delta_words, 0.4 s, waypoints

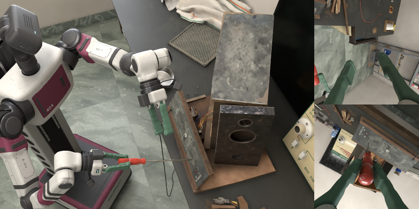R -203 1145 577, 90 40 17, -30 28 91, 21. L -54 934 575, 23 65 -73, 50 -72 -48, 48. Camera 1349, -6 81 58, 100 8 0

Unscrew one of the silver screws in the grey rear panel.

R up 3 tipaway 45 cw 21 tipleft 10 close 21 L right 0 tipaway 0
